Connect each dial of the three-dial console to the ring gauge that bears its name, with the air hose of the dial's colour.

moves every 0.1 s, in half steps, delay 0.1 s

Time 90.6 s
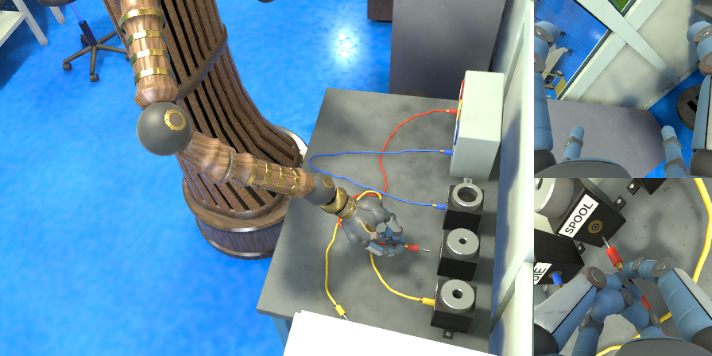C553 R543803411570568477435573521000t500519649i509503675m500476609r490502675e420681422 L593718636577556470463501407196t500610679i610500679m500390679r390500679e462747635

hold
R499496504t500505495
hold
Rt500505496
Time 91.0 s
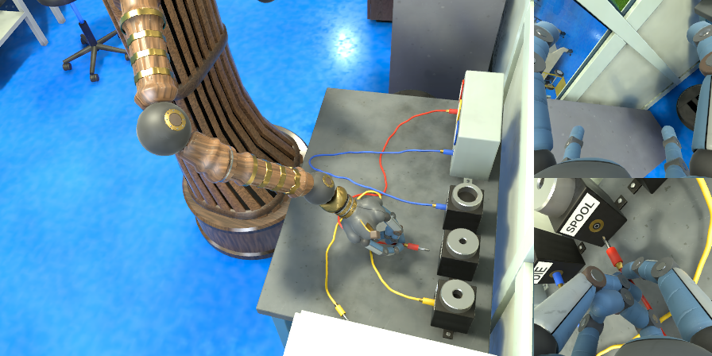C553 R543803411570568478435573521000t500519650i509503675m500476609r490502675e420681422 L593718636577556470463501407196t500610679i610500679m500390679r390500679e462747635

Rt500505496
Rt500504497
Rt500505495
Rt500506492
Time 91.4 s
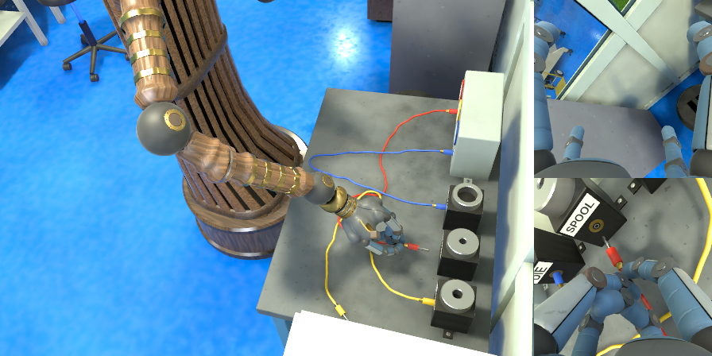C553 R543803411570568478435573521000t500518652i509503675m500476609r490502675e420681422 L593718636577556470463501407196t500610679i610500679m500390679r390500679e462747635

R507498498
R516498495500496500500
R521498494t500505494
R522498493500498500500
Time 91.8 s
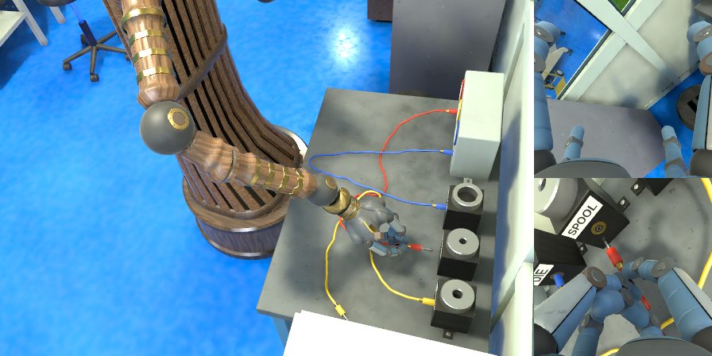C553 R546803410570568479435573520000t500519649i509503675m500476609r490502675e422681422 L593718636577556470463501407196t500610679i610500679m500390679r390500679e462747635

R518498496500498500500t500505495
R514498496
R511496498t500505496
R511496498t500504496
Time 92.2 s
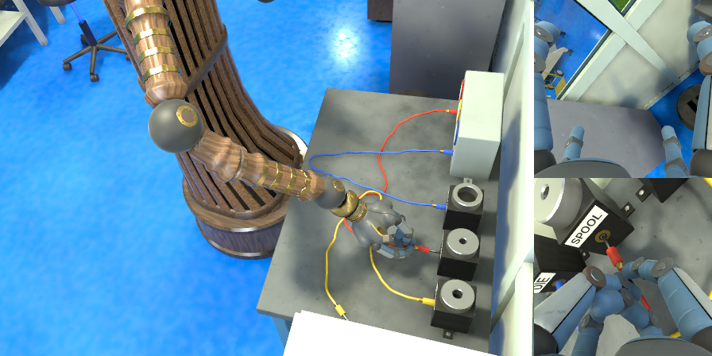C553 R550803409570568480435573519000t500519650i509503675m500476609r490502675e426681423 L593718636577556470463501407196t500610679i610500679m500390679r390500679e462747635

R509498499t500504497
Rt500505496
Rt500506492
hold
